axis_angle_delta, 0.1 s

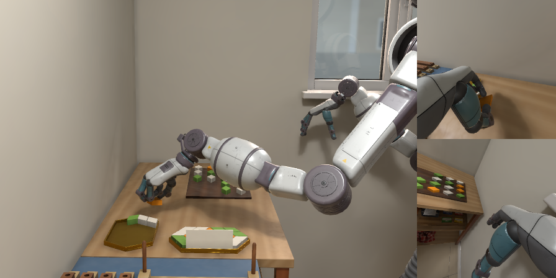R 528 -315 1004, 0 0 -100, 100 0 0, 119, tips 21 -14 152, 30 130 154, 6 130 155. L 772 533 876, 36 -14 -92, -32 -95 2, 12, tips 24 -35 133, 26 -79 136, 9 -55 79. Base. Camera -196 1636 1384, 55 -81 -20, -83 -56 1

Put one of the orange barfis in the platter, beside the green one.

right position: 0.0 0.0 0.0; rotation: -0.76 0.64 -0.08 0.1; thumb: 0.0 0.0 0.0
left position: -1.2 6.6 -0.1; rotation: 0.04 0.02 1.00 14.0; gripper: 0.0; thumb: 0.0 -0.8 -0.3; index: 0.1 0.7 -0.3; middle: 0.0 0.0 0.0
